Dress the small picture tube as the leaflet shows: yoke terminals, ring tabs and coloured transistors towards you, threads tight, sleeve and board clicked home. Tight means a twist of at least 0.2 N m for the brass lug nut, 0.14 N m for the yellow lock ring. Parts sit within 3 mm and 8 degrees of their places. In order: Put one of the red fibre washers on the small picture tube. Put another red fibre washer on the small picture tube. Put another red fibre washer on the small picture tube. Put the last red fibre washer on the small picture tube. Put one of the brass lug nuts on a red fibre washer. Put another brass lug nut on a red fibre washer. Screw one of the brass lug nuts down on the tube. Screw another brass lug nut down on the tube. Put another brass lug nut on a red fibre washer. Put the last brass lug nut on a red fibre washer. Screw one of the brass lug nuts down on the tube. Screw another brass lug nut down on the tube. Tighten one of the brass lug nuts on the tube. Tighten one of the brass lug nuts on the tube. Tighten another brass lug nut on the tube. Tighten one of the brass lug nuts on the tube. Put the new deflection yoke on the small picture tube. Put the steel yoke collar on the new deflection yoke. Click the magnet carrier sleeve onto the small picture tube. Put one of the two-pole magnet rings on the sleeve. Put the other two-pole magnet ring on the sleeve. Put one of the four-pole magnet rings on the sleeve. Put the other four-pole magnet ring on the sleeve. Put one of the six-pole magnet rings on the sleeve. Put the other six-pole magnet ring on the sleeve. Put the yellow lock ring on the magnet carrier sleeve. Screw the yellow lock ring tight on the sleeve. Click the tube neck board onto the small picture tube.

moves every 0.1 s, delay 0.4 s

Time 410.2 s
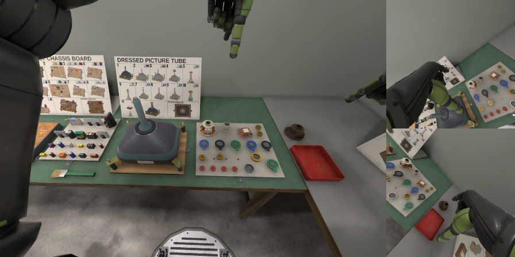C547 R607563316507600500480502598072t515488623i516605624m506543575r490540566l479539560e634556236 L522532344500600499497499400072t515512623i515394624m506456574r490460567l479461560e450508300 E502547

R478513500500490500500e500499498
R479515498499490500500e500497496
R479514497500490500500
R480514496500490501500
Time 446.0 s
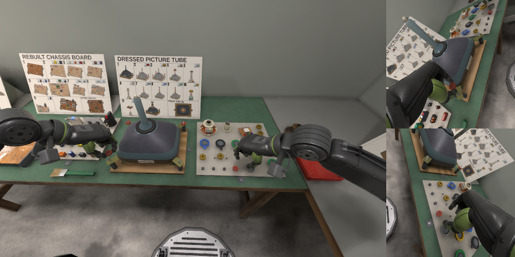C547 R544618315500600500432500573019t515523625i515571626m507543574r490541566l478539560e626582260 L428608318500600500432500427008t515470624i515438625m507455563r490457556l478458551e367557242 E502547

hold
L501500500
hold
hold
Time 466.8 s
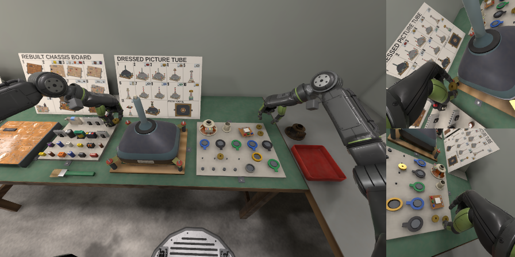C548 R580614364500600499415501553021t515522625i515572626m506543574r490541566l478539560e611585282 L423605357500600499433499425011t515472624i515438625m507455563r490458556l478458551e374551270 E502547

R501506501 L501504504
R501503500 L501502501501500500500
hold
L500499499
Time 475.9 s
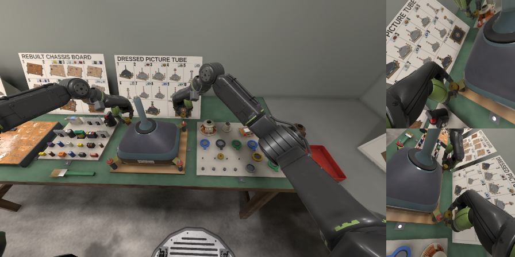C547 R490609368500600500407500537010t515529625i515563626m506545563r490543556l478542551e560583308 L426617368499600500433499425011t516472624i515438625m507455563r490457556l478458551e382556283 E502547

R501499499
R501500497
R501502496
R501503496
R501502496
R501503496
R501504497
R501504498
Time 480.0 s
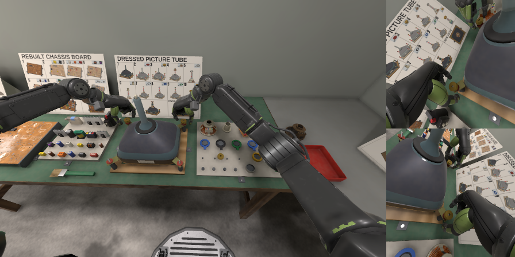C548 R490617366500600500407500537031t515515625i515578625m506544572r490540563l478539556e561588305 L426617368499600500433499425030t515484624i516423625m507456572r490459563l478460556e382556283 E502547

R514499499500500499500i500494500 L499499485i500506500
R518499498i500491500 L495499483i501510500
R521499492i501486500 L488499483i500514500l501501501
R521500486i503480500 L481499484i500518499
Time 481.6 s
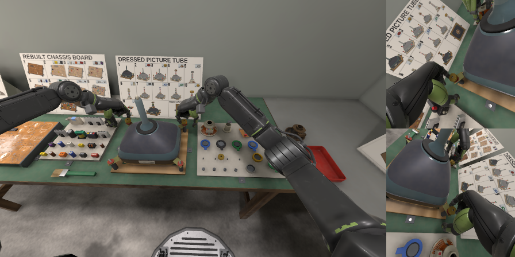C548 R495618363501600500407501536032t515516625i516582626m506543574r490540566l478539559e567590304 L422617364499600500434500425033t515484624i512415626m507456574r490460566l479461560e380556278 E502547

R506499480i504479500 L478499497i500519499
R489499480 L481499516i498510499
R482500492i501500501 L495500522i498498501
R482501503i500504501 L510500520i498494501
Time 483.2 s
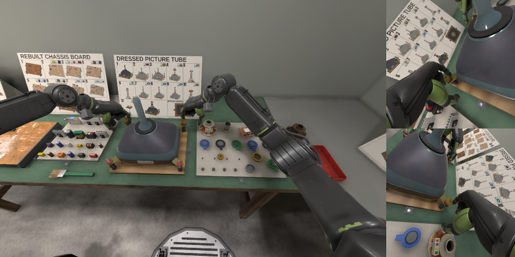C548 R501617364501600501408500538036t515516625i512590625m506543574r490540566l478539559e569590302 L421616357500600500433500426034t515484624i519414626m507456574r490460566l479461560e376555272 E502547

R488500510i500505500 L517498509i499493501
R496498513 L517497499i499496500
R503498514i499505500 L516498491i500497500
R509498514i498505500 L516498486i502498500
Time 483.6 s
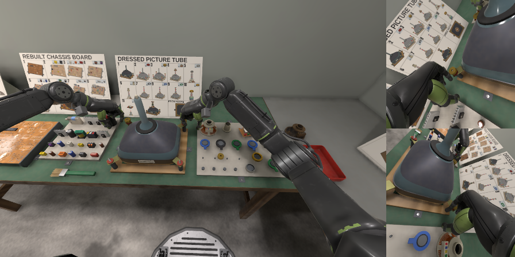C547 R497617359501600500407501537028t515516625i515574625m506543574r490540566l478539559e572593302 L416617364500600500433499426027t515484624i516428625m507456574r490460566l479461560e378556276 E502547

R516498508i497500500 L510499482i503505500
R520498500i497495500 L499499480i504510500
R522499492i499489500 L488499481i502513500
R520499486i502483500 L481500483i501516500
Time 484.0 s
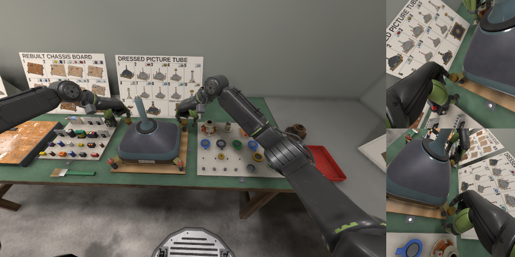C548 R495617363501600500407501536032t515516625i517582625m506543574r490540566l478539559e567590304 L422617364499600500434500425033t515484624i512415625m507456574r490460566l479461560e380556278 E502547

R507499480i503478500 L478500497i499518500
R490499480i502488500 L480498515i498512499
R482500492i501500501 L495500522i498499500e510499520
R481501503i500504501 L509500520i498495500e510498520
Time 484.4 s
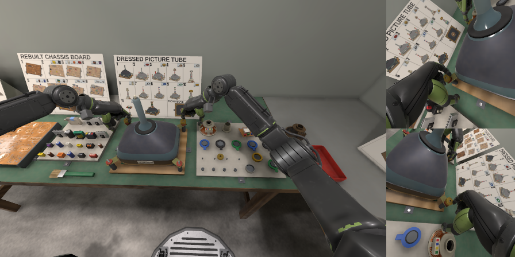C548 R502617364501600501408500538036t515516625i512589625m506543574r490540566l478539559e569591302 L421617357500600500433499426034t515484624i519414626m507456574r490460566l479461560e376556272 E502547

R488499510i500505500 L517498510i499494500e508498512
R496499512 L517498498e503497504
R503498514i499506500 L515498491i501498500e499497498
R509498514i498506500 L516498486i502499501
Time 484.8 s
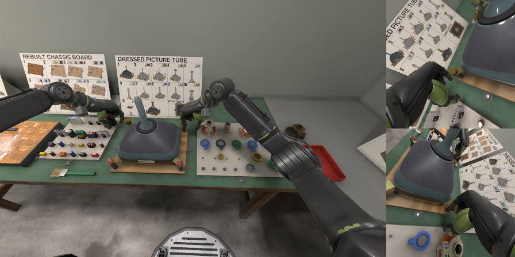C547 R497617359501600500407501537028t515516625i515574626m506543574r490540566l478539559e571593302 L416617364500600500433500426027t515484624i516427625m507456574r490460566l479461560e378557275 E502547

R516498508i497501500 L510499482
R520498500i498495500 L499499480i504510501
R522499493i498489500 L488500481i503514500
R521499487i501482500 L481500483i501518499
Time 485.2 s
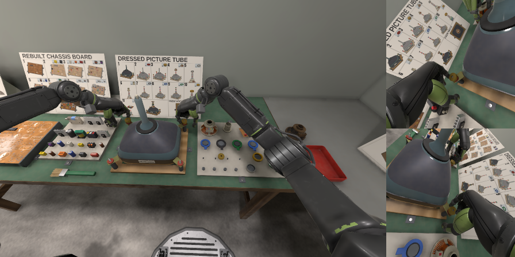C548 R495617363501600500407501536032t515516625i517582626m506543574r490540566l478539559e567590304 L422617364499600500434500425033t515484624i512415625m507456574r490460566l479461560e380555278 E502547

R508499481i504477500 L478500497i499520499
R489499479i503485499e503504497 L481499515i498512498
R482500491i501499500 L496500522i499498500
R482500503i500504501 L510499520i498494501
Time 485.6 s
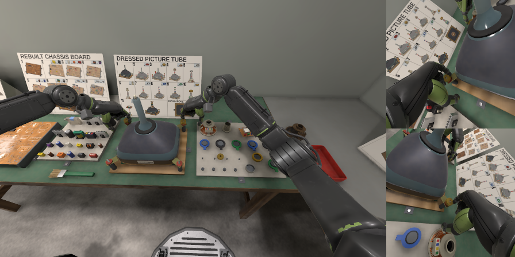C548 R502617364501600501408500538037t515516625i512592625m506543574r490540566l478539559e569591302 L421617357500600500433500426034t515484624i519413626m507456574r490460566l479461560e376555272 E502547

R488500510i500506501 L516499509i498493501
R495498513 L517498498i499496500
R503498514i499506501 L516498491i500497500
R509498514 L516499486i502498500
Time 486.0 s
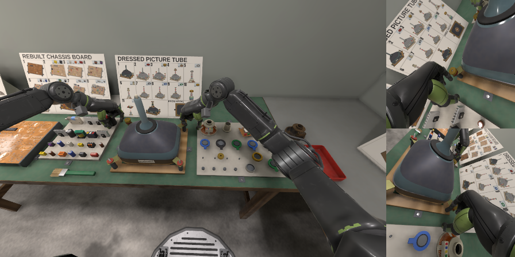C547 R497617359501600500407501537027t515516625i515573625m506543574r490540566l478539559e572592302 L416617364500600500433500425027t515484624i516428625m507456574r490460566l479461560e378556276 E502547

R516499508i498500500 L510499482i503504500
R520499500i497495499 L499499480i504510500
R522499492i498489499 L488499481i503513500
R521499486i500482500 L481499483i501517500
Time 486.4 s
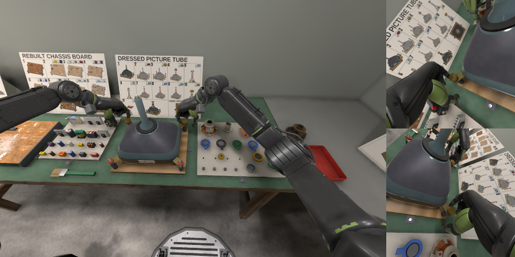C548 R495617363501600500407501536032t515516625i517582626m506543574r490540566l478539559e567590304 L422617364499600500434500425033t515484624i512415625m507456574r490460566l479461560e380556278 E502547

R507499480i503478500 L478499497i499519500
R489500479i502487499 L481499515i498511499e505500511
R482500492i501500500 L495500522i498499500e510499520
R482500503i501504501 L509500520i498494500e511499520
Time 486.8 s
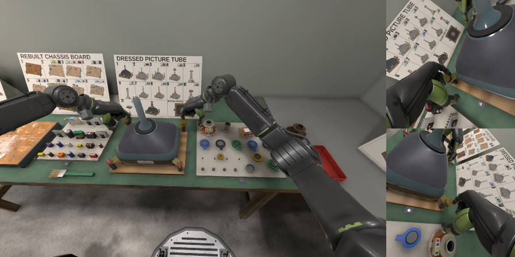C548 R502617364501600501408500538036t515516625i512591625m506543574r490540566l478539559e570590302 L421617357500600500433499426034t515484624i519414626m507456574r490460566l479461560e376556272 E502547

R488500510 L516499509e508499512
R495498513i500503501 L517497499e503498505
R496498514i499505501 L518497498i500497500
R495498515i498505500 L521498502
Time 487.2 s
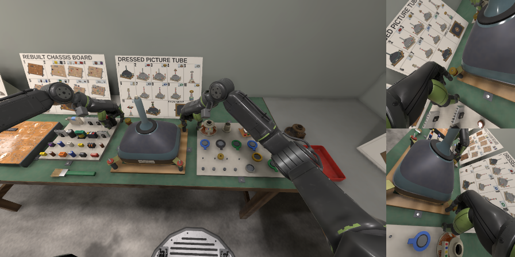C547 R497618359501600500407501537028t515516625i515574625m506543574r490540566l478539559e572593302 L416618364500600500433499425027t515484624i516428625m507456574r490460566l479461560e378556276 E502547

R497499510i498502499 L516499501i503501500
Ri499500500 L506498499i502502500
Ri500499500 Li500501500
hold
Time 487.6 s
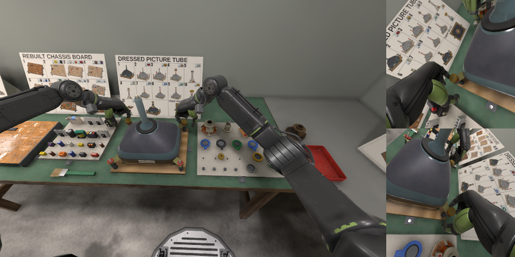C547 R493618364501600500407501537030t515516625i516578626m506543574r490540566l478539559e566590304 L423617366499600500434500425031t515484624i513420625m507456574r490460566l479461560e380555279 E502547

hold
hold
hold
R502499500
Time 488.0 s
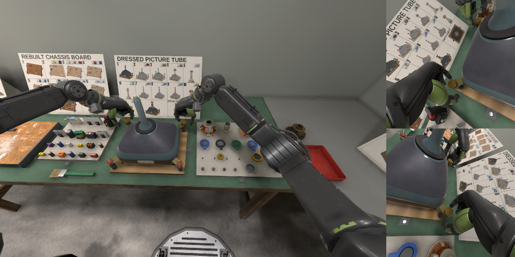C548 R492618365501600500407501537030t515516625i515579626m506543574r490540566l478539559e563589305 L425617366499600500433499425030t515484624i515422625m507456574r490460566l479461560e381555281 E502547

hold
hold
R505497496 L497498496
R509497494 L495497492
R511497498 L497497489
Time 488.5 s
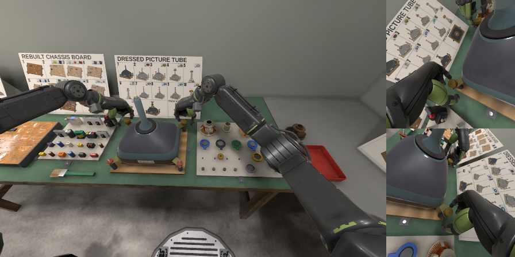C548 R492618366501600500407501537030t515516625i515578626m506543574r490540566l478539559e563589305 L425617366499600500433499425030t515484624i515422625m507456574r490460566l479461560e381555281 E502547

R511498504i500496500 L500498487
R512499505i500493500 L499499484i501507500
R514499502i500491500 L493499483i502511500
R518499499i501490499 L486499483i501515500
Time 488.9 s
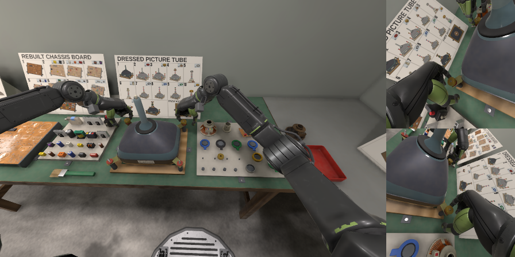C548 R494617365501600500407501537032t515516625i515583626m506543574r490540566l478539559e565589304 L423617364499600500433500425032t515484624i514418625m507456574r490460566l479461560e380555279 E502547

R519499495i501490499 L480499487i500518500
R513499487i501498500 L479499504i499515499
R505499479i500502501 L486500519i499501500
R495500478i500503501 L500500522i499495500
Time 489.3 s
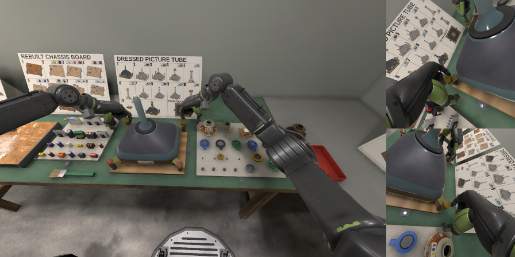C548 R499617367501600500407500538031t515516625i514580626m506543574r490540566l478539559e567589304 L422617358500600500433500426035t515484624i517412626m507456574r490460566l479461560e376555274 E502547

R485500481i500502500e500504498 L512498517i499493500e511497519
R478499490e488500503 L516497507
R478498501 L517498497
R487498510i500501500 L516499490
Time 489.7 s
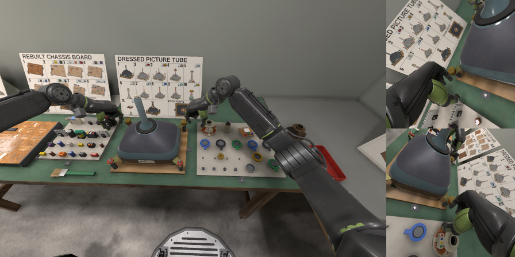C548 R503617360501600501407501537029t515516625i515576626m506543574r490540566l478539559e574593301 L416617363500600500433499425028t515484624i515427625m507456574r490460566l479461560e378556276 E502547

R499498514 L515499485i502500501
R504498513 L507499482
R505498512 L496499481i503510501
R507499512 L486500483i502514500
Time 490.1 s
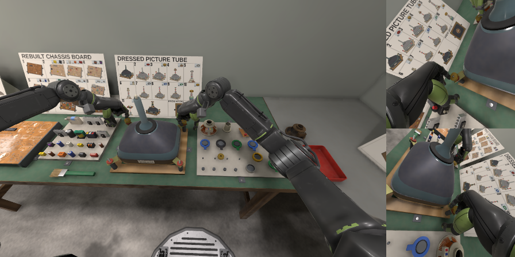C548 R494617359501600500407501537029t515516625i515577625m506543574r490540566l478539559e569591303 L422617364499600500434500425033t515484624i513416625m507456574r490460566l479461560e380555278 E502547

R510499511i498493499 L480500487i501517499
R512499507i498490499 L479500503i499515498
R514499504i499488499 L486499518i499503499
R520500501i500488499 L501498522i498496500
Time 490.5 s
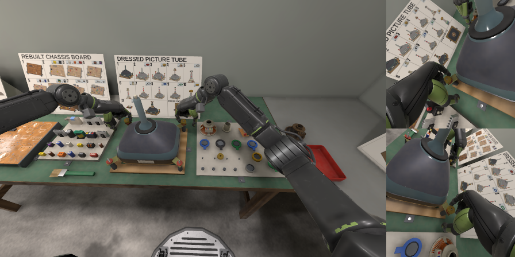C547 R494617364501600500407501537033t515516625i517584626m506543574r490540566l478539559e566590304 L422616359500600500433500426035t515484624i517411626m507456574r490460566l479461560e377555275 E502547

R523500496i501488500 L512498516
R516499485i501497500 L516498505i499496501
R505498477i501503501 L516498497e503496504
R492499476i501505501 L516499490i501497501
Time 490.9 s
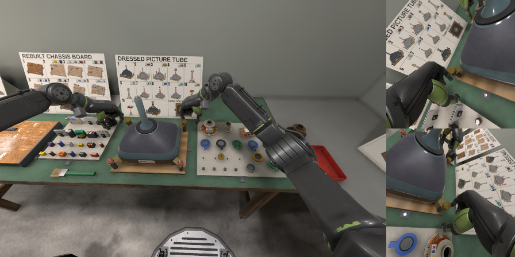C548 R500617367501600500407501537029t515516625i514576625m506543574r490540566l478539559e569589304 L416617363500600500433499425028t515484624i516426625m507456574r490460566l479461560e378556276 E502547

R483499480i500504500 L517499485i502500500
R479500490 L510500484i503506500
R480498501 L501499485i503509500
R488498510 L494500483i502509500
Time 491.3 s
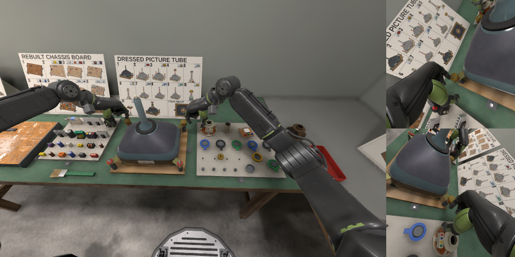C548 R503618360501600500407501537028t515516625i515575625m506543574r490540566l478539559e574592301 L421617365499600500434500425031t515484624i513419626m507456574r490460566l479461560e379556278 E502547

R497499515 L489500482i501509499
R502499515 L483499490i500506499
R503499514 L480498501i499500500
R500499513 L483499515i499497500
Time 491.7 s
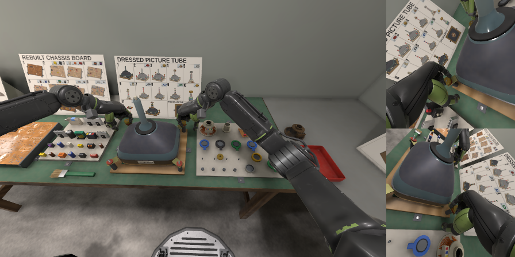C547 R494618358501600500407501537029t515516625i515577625m506543574r490540566l478539559e569593302 L424617359499600500433499426032t515484624i516419626m507456574r490460566l479461560e377555276 E502547

R496499511i498501500 L490499523i499497500
R495499504i498498500 L502498523i499498500
Ri499499500 L511497517
Ri500499500e499500501 L515498505e507496511
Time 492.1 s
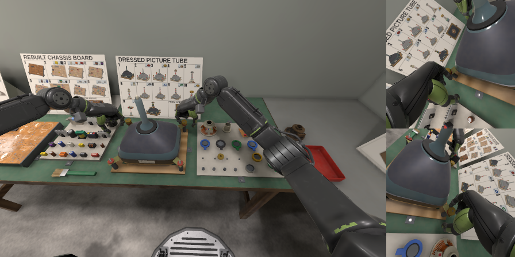C547 R494618365501600500407501537031t515516625i516580625m506543574r490540566l478539559e565589305 L416618359499600500433500425029t515484624i516424625m507456574r490460566l479461560e376556273 E502547

L515498496
L514498493
L513499492
L513499489i502503500
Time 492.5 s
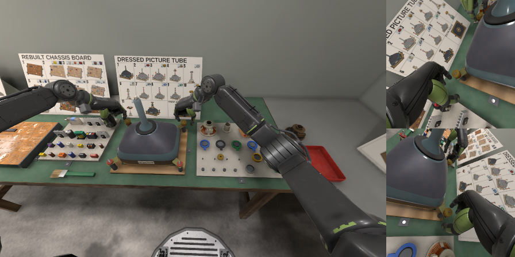C548 R492618365501600500407501537030t515516625i514578625m506543574r490540566l478539559e563589305 L417618366499600499433499425030t515484624i515422625m507456574r490460566l479461560e379557278 E502547

L510499487i503506500
L505499485i504509500
L499499486i503510500
L494500484i501510500
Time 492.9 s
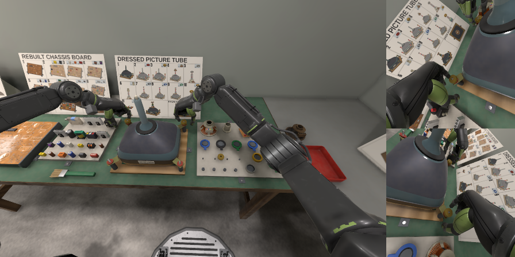C548 R492617365501600500407501537030t515516625i515578625m506543574r490540566l478539559e563589304 L423617363499600500434500425033t515484624i513416625m507456574r490460566l479461560e379555277 E502547

L489500483i500509500
L484499490i499503500
L480499501i499497500
L482499514
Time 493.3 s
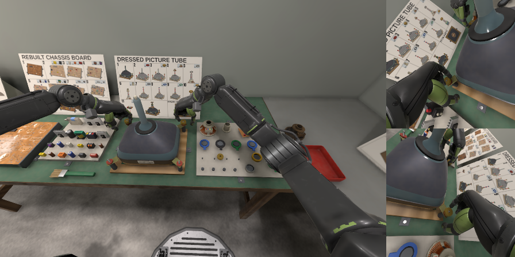C548 R492617365501600500407501537030t515516625i515578625m506543574r490540566l478539559e563589305 L424617359499600500433500426030t515484624i517422626m507456574r490460566l479461560e377555275 E502547

L489498522i499496500
L502498523
Re499500501 L511499518e512497520
L516498507
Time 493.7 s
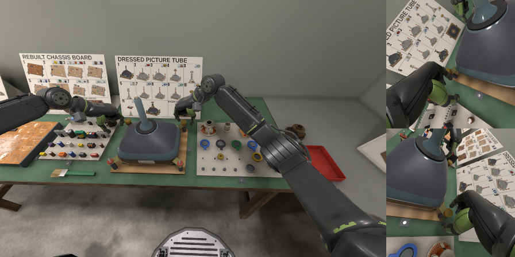C547 R492617366501600500407501537030t515516625i515578625m506543574r490540566l478539559e563589305 L416617357499600500434499425028t515484624i516425625m507456574r490460566l479461560e375556271 E502547

L516497497
L514498492
L513499492
L514499498
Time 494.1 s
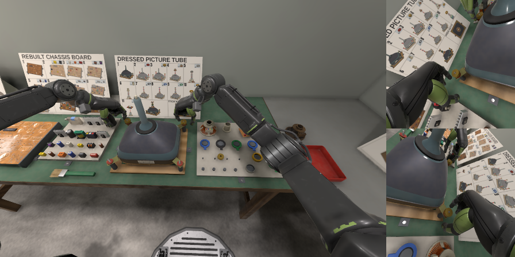C548 R492617365501600500407501537030t515516625i515578625m506543574r490540566l478539559e563588305 L417617366499600499433499425030t515484624i515423625m507456574r490460566l479461560e379555278 E502547

L515499502i503505500
L509498503
hold
Li499500500
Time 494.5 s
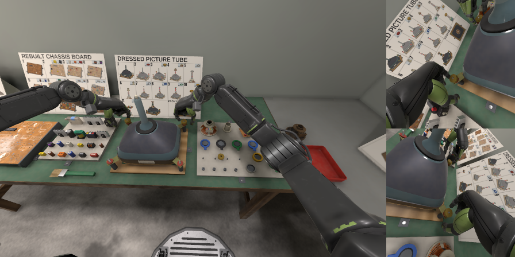C548 R492617365501600500407501537030t515516625i515578625m506543574r490540566l478539559e564588305 L422617365499600500434500425032t515484624i513418625m507456574r490460566l479461560e380554278 E502547

Li499499500
hold
hold
R502491499t500505500i500495500 L501490499t500495500i500505500
